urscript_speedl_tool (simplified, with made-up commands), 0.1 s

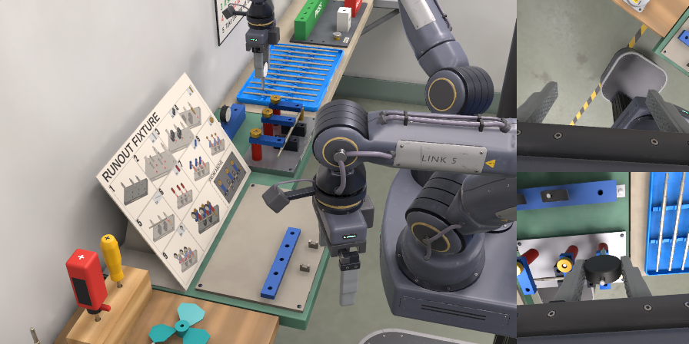R -23 795 1528, 0 100 0, 30 0 95, 43. L 83 665 667, 0 100 0, -15 0 99, 110. Base. Camera 1775, -2 59 80, 100 4 0

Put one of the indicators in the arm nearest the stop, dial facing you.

right: speedl(in_tool([-0.193, -0.009, -0.028, 0.00, 0.00, 0.00]), a=5)
right: rq_move(179)
left: speedl(in_tool([0.000, 0.000, 0.000, 0.00, 0.00, 0.00]), a=5)
left: rq_move(0)
set_base([0.000, 0.000, 0.00])
